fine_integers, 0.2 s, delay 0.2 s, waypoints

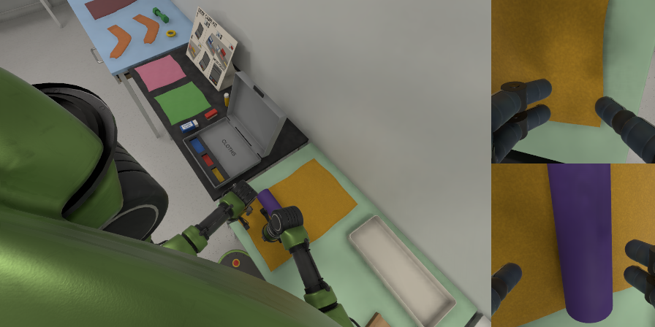R 319 4 103, 39 -13 -91, 81 -43 40, 83, tips 0 -51 145, 12 49 147, -12 49 147. L 301 168 54, 21 -12 -97, -85 46 -24, 35, tips 0 27 146, 12 -25 147, -12 -25 147. Base. Camera 88 31 1005, 41 22 -88, 48 -88 0
31942,397,10341,23910,14538,3843,8265,0,-5072,14516,1151,4911,14664,-1152,4896,14670,30070,16847,5377,-15377,25808,-3151,3479,0,2653,14576,1151,-2536,14674,-1152,-2536,14674,0,0,0

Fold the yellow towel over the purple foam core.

20983,-1000,7524,24531,14697,2305,8346,0,-5100,14514,1151,4946,14663,-1151,4986,14656,30089,16840,5380,-15377,25808,-3148,3517,0,2678,14581,1152,-2570,14682,-1152,-2570,14682,-16,-19,1
